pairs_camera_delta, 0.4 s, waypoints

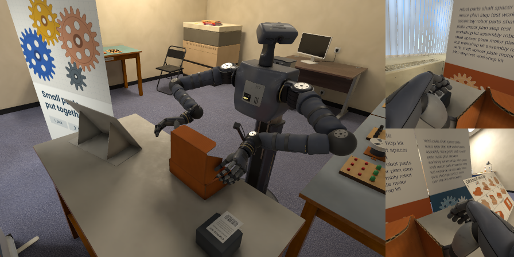R -136 39 1103, -32 87 -38, -92 -38 -8, 61, tips 17 7 124, 21 83 125, 4 83 125, -12 84 122, -28 86 109. L 102 171 879, -80 60 7, -4 -16 99, 61, tips 17 -7 124, 21 -83 125, 4 -83 125, -13 -83 122, -28 -86 109. Base. Camera 1559, 3 -87 -49

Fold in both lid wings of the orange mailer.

R: position x=+19 y=+11 z=-6 rotation rx=+0.1 ry=-7.2 rz=-10.8 grip=+1 thumb thumb_x=+0 thumb_y=+0 thumb_z=+0 middle middle_x=+0 middle_y=+0 middle_z=+0 ring ring_x=+0 ring_y=+1 ring_z=+0 little little_x=+0 little_y=+0 little_z=+0 | L: position x=-9 y=-5 z=+20 rotation rx=+5.6 ry=+10.4 rz=+5.4 grip=+1 thumb thumb_x=+1 thumb_y=+0 thumb_z=+0 index index_x=+0 index_y=+0 index_z=+0 middle middle_x=+0 middle_y=+0 middle_z=+0 ring ring_x=+0 ring_y=+0 ring_z=+0 little little_x=+0 little_y=+0 little_z=+0 | base forward=+0 left=+0 turn_left=+0.0
